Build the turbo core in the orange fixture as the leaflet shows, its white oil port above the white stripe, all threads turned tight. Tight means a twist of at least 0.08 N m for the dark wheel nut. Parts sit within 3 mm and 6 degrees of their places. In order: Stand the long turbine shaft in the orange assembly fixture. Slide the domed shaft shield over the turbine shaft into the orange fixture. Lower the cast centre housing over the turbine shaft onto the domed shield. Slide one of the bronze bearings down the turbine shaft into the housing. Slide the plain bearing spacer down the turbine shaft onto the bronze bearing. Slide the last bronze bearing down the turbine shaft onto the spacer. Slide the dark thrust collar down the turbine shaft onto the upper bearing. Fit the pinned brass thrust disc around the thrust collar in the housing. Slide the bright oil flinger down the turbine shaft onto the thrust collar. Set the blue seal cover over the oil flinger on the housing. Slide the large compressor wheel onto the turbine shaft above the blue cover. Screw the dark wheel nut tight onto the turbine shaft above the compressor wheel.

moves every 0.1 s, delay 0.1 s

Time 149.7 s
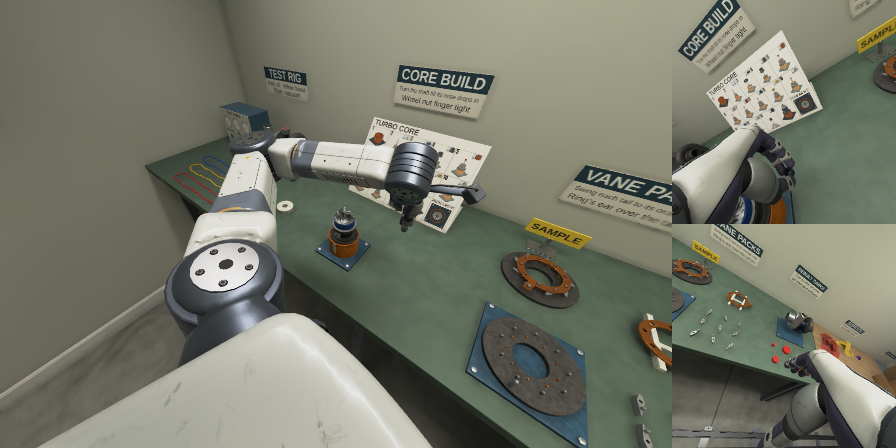C543 R631561160500600500584500554096t515488623i521606624m504606625r487607622l472604602e567569109 L540593353501600500465500406006t514466624i524443626m506446625r490457556l478458551e456557364 E557543

L451492524500478501500
L451495524500480501500
L455499523500483500500t501492498i499506498m500502499
L461502519500487500500r500500501
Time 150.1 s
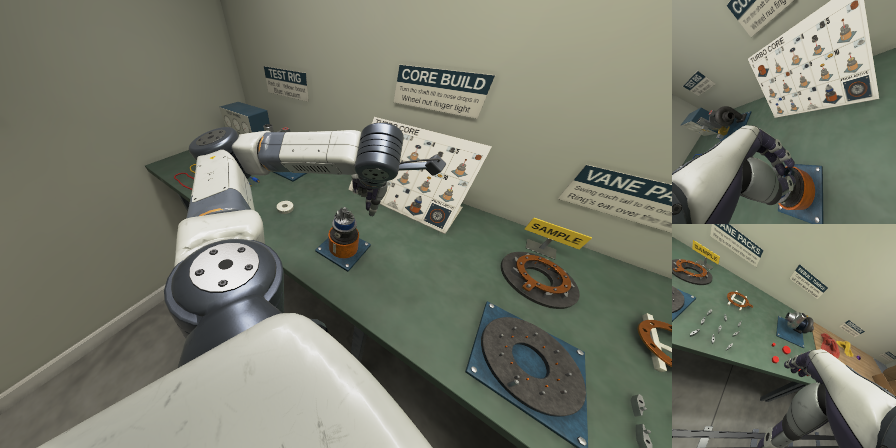C543 R631561160500600500584500554096t515488623i521606624m504606625r487607622l472604602e567569109 L520589363500600500495500400006t514466624i524443626m506446625r490457556l478458551e439554359 E557543

L471503514500491500500l501500501
L481503509500495501500
L489503506501497501500
L495502503
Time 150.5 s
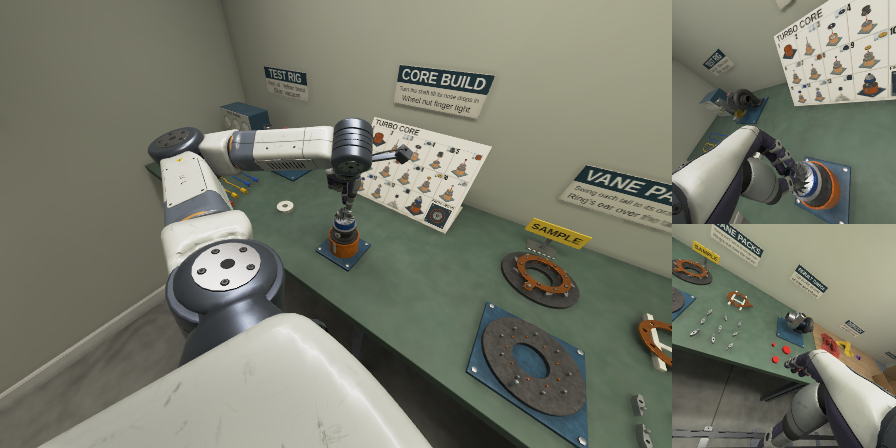C543 R631561160500600500584500554096t515488623i521606624m504606625r487607622l472604602e567569109 L507590369500600500510500401007t514466625i524443626m506445625r490457557l479458552e427552352 E557543

L498501502
hold
hold
hold
